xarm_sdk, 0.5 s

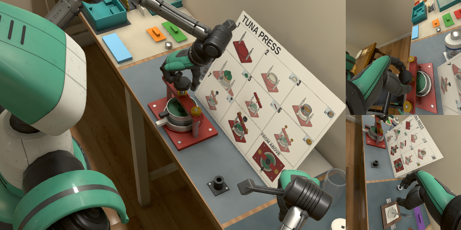R 465 -302 170, 0 -1 -100, 64 76 -1, 34, tips 15 22 124, 23 71 126, 6 71 125, -10 40 66, -21 39 60. L 464 149 156, 1 0 -100, 50 -87 0, 51, tips 15 -13 125, 24 -79 125, 7 -80 126, -10 -40 66, -21 -39 59. Base. Camera 19 -672 1041, 30 60 -74, 89 -46 -1
right.set_servo_cartesian([464.6, -302.3, 169.6, -179.5, 0.1, 139.9])
right.set_gripper_position(300)
right.move_thumb(15.0, 22.2, 124.2)
right.move_index(23.3, 70.9, 125.7)
right.move_middle(6.0, 71.2, 125.3)
right.move_ring(-9.7, 40.0, 65.8)
right.move_little(-21.5, 39.0, 59.7)
left.set_servo_cartesian([463.6, 149.1, 156.0, -180.0, -0.3, 30.0])
left.set_gripper_position(454)
left.move_thumb(15.1, -13.3, 124.6)
left.move_index(23.6, -79.4, 125.2)
left.move_middle(6.9, -79.9, 125.5)
left.move_ring(-9.8, -40.3, 65.9)
left.move_little(-21.5, -39.0, 59.3)
base.move(0.0, 0.0, 0.0)

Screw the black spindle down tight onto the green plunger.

right.set_servo_cartesian([464.5, -302.5, 169.7, -179.5, 0.1, 139.8])
right.set_gripper_position(299)
right.move_thumb(15.2, 21.6, 123.7)
right.move_middle(6.0, 71.3, 124.7)
right.move_ring(-9.8, 40.8, 65.1)
right.move_little(-20.7, 39.2, 59.2)
left.set_servo_cartesian([463.3, 148.6, 155.6, -180.2, -0.1, 28.3])
left.set_gripper_position(243)
left.move_thumb(15.2, -20.6, 124.7)
left.move_index(23.6, -74.4, 125.2)
left.move_middle(6.3, -71.9, 125.5)
left.move_ring(-9.8, -40.2, 65.8)
left.move_little(-20.8, -39.2, 58.8)
base.move(-0.1, 0.0, 0.0)
